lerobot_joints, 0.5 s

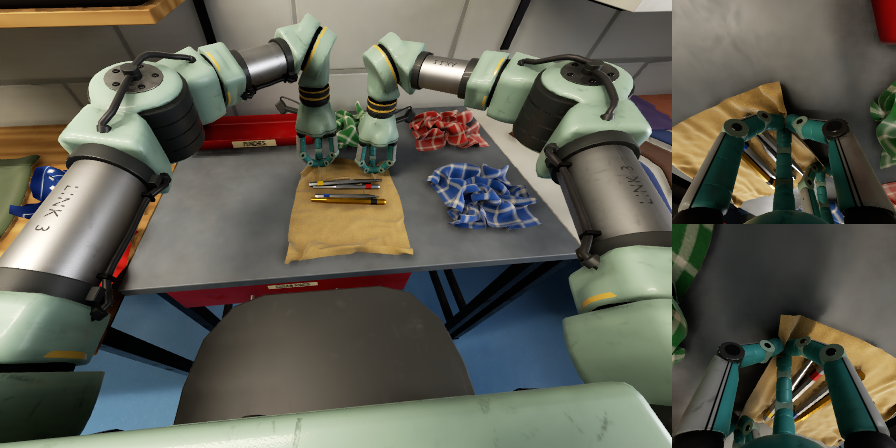R joints 98 22 -100 71 -113 103 19, 600 -141 793, 0 0 -100, -100 6 0, 0, tips 0 -9 143, 6 4 142, -6 3 142. L joints 99 0 -98 50 -113 109 11, 607 -6 818, -1 0 -100, 100 -6 -1, 0, tips 0 9 143, 7 -3 142, -7 -4 143. Torso joints 178. Base. Head -5 51. Camera 102 -7 1207, 62 -5 -78, -8 -100 0
{"right_j1.pos": 98.4, "right_j2.pos": 22.1, "right_j3.pos": -100.4, "right_j4.pos": 71.0, "right_j5.pos": -113.0, "right_j6.pos": 103.4, "right_j7.pos": 19.3, "right_grip.pos": 0, "right_thumb_x.pos": 0.0, "right_thumb_y.pos": -9.2, "right_thumb_z.pos": 143.0, "right_index_x.pos": 5.7, "right_index_y.pos": 4.0, "right_index_z.pos": 142.1, "right_middle_x.pos": -5.9, "right_middle_y.pos": 3.4, "right_middle_z.pos": 141.8, "left_j1.pos": 98.9, "left_j2.pos": 0.1, "left_j3.pos": -98.3, "left_j4.pos": 50.5, "left_j5.pos": -112.5, "left_j6.pos": 108.8, "left_j7.pos": 11.2, "left_grip.pos": 0, "left_thumb_x.pos": 0.0, "left_thumb_y.pos": 8.7, "left_thumb_z.pos": 143.4, "left_index_x.pos": 7.2, "left_index_y.pos": -3.1, "left_index_z.pos": 142.5, "left_middle_x.pos": -6.7, "left_middle_y.pos": -3.7, "left_middle_z.pos": 142.8, "t1.pos": 177.8, "forward.pos": 0.0, "left.pos": 0.0, "turn_left.pos": 0.0, "pan.pos": -4.7, "tilt.pos": 51.4}

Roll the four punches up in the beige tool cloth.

{"right_j1.pos": 101.5, "right_j2.pos": 23.1, "right_j3.pos": -100.1, "right_j4.pos": 74.0, "right_j5.pos": -111.8, "right_j6.pos": 106.3, "right_j7.pos": 19.7, "right_grip.pos": 13, "right_thumb_x.pos": 0.0, "right_thumb_y.pos": 10.8, "right_thumb_z.pos": 129.9, "right_index_x.pos": -18.2, "right_index_y.pos": -10.9, "right_index_z.pos": 121.1, "right_middle_x.pos": 17.9, "right_middle_y.pos": -10.4, "right_middle_z.pos": 121.7, "left_j1.pos": 99.4, "left_j2.pos": 2.1, "left_j3.pos": -97.7, "left_j4.pos": 55.7, "left_j5.pos": -112.9, "left_j6.pos": 108.5, "left_j7.pos": 14.7, "left_grip.pos": 14, "left_thumb_x.pos": 0.0, "left_thumb_y.pos": -12.3, "left_thumb_z.pos": 129.3, "left_index_x.pos": -17.9, "left_index_y.pos": 10.3, "left_index_z.pos": 121.5, "left_middle_x.pos": 18.8, "left_middle_y.pos": 10.2, "left_middle_z.pos": 120.9, "t1.pos": 177.9, "forward.pos": -0.1, "left.pos": 0.1, "turn_left.pos": 0.0, "pan.pos": -4.7, "tilt.pos": 51.4}
